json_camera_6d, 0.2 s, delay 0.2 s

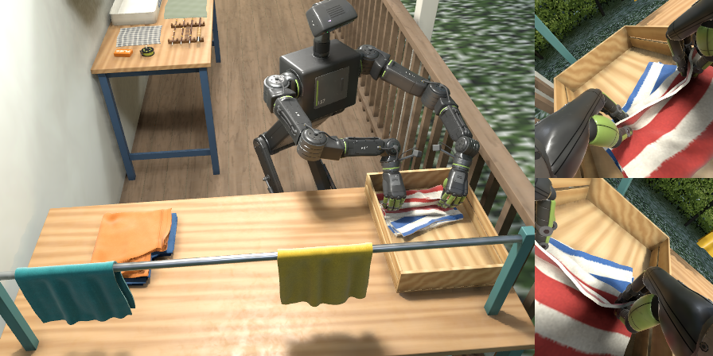R 472 106 1768, 8 76 64, 9 64 -76, 0, tips 15 35 123, 21 48 125, 4 45 124, -13 49 122, -29 50 110. L 641 92 1772, -18 74 64, 23 -61 76, 0, tips 15 -40 124, 22 -51 126, 7 -51 126, -13 -48 122, -28 -50 110. Base. Camera 2119, -3 -75 -66
{"right": {"position": [0.472, 0.106, 1.768], "rotation": [0.993, -0.115, 0.018, 0.088, 0.638, -0.765], "gripper": 0.000, "thumb": [0.015, 0.035, 0.123], "index": [0.021, 0.048, 0.125], "middle": [0.004, 0.045, 0.124], "ring": [-0.013, 0.049, 0.122], "little": [-0.029, 0.050, 0.110]}, "left": {"position": [0.641, 0.092, 1.772], "rotation": [-0.957, -0.284, 0.057, 0.225, -0.606, 0.763], "gripper": 0.000, "thumb": [0.015, -0.040, 0.124], "index": [0.022, -0.051, 0.126], "middle": [0.007, -0.051, 0.126], "ring": [-0.013, -0.048, 0.122], "little": [-0.028, -0.050, 0.110]}, "base": [0.000, 0.000, 0.000]}

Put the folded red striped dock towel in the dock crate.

{"right": {"position": [0.472, 0.109, 1.764], "rotation": [0.993, -0.114, 0.018, 0.088, 0.639, -0.764], "gripper": 0.058, "thumb": [0.015, 0.009, 0.124], "index": [0.021, 0.083, 0.126], "middle": [0.004, 0.082, 0.125], "ring": [-0.014, 0.082, 0.122], "little": [-0.028, 0.083, 0.110]}, "left": {"position": [0.645, 0.096, 1.769], "rotation": [-0.957, -0.284, 0.056, 0.225, -0.606, 0.763], "gripper": 0.062, "thumb": [0.015, -0.008, 0.125], "index": [0.021, -0.085, 0.125], "middle": [0.004, -0.084, 0.126], "ring": [-0.013, -0.081, 0.122], "little": [-0.029, -0.082, 0.110]}, "base": [0.000, 0.000, 0.000]}
